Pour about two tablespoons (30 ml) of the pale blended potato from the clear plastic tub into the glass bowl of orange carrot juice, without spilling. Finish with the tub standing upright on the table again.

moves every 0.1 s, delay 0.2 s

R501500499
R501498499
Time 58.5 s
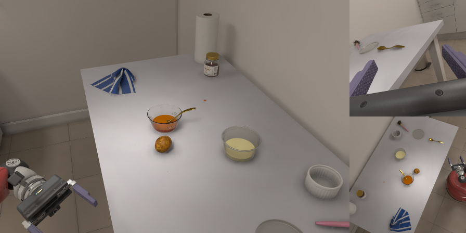C536 R449643350582507443442514419110e376631301

R501491500e501491501
R501483500e501482501
R501477499e500477500
R500473499e500478500
R500475499e500478500
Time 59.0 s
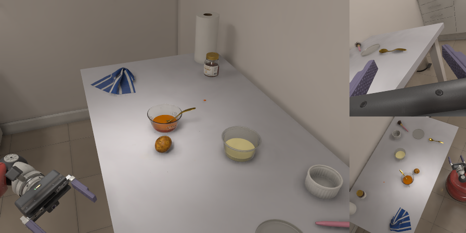C536 R449638351582507443443514419110e376627301

R501477499e501478501
R501479499e501478501
R501479500e501478501
R501480500e500478501
R501485499e501478501
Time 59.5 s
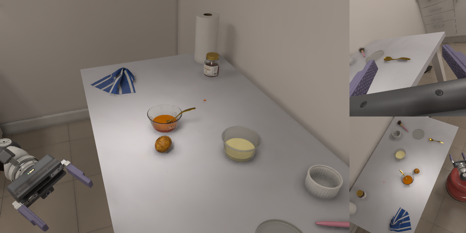C536 R449625350582507443442514419110e375616301

hold
hold
R501500500
hold
hold
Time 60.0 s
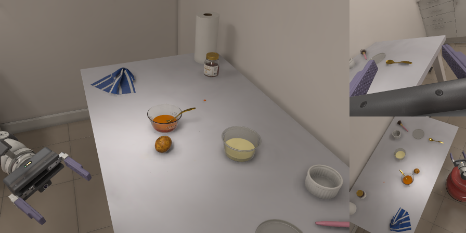C536 R449620350582507443443514419110e376608301

R505499502501499501500
R510500505501497502500
R519501510502494504500
R528501515503491506500
R538501521504489507500
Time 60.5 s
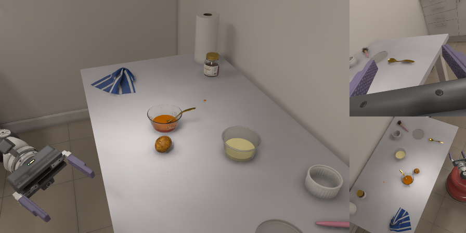C536 R451620352583509445445514418110e377608301

R544502525504488508500
R547502527504488508500
R548502527504488507500
R548502527504488507500
R548502527504488507492
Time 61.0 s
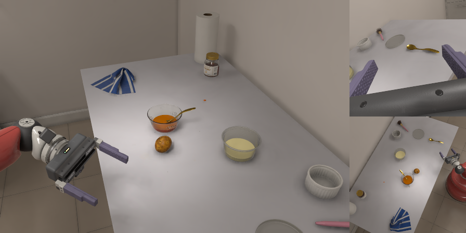C536 R475621366590525465461514409110e387604306

R547502528504488507500
R547502527504488507489
R547502527504489507500
R547503527504489507487
R546504528504489507500
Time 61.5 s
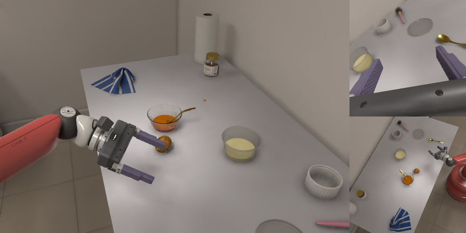C536 R499623381591539486478516404091e401602314

R546504527505488507485
R545505527505488507500
R545505526505488507485
R544507528505487507500
R544509527505486508491
